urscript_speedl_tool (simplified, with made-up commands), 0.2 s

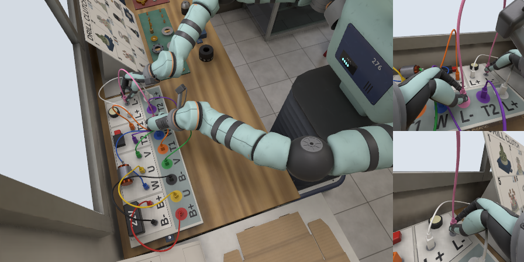R -260 680 476, -46 73 -50, -80 -9 60, 1, tips 13 30 105, 13 49 106, 6 37 53. L -157 682 393, -29 75 60, 88 -3 47, 1, tips 12 -29 105, 13 -48 106, 6 -38 53. Base. Camera 746, -3 89 45, 100 3 0

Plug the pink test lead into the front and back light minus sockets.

right: speedl(in_tool([0.018, 0.001, -0.018, 0.00, 0.00, 0.00]), a=5)
right: rq_move(255)
right: set_thumb([0.000, 0.000, 0.000])
right: set_index([0.000, 0.000, 0.000])
right: set_middle([0.000, 0.000, 0.000])
left: speedl(in_tool([-0.001, -0.002, 0.001, 0.00, 0.00, 0.00]), a=5)
left: rq_move(255)
left: set_thumb([0.000, 0.000, 0.000])
left: set_index([0.000, 0.000, 0.000])
left: set_middle([0.000, 0.000, 0.000])
set_base([0.000, 0.000, 0.00])
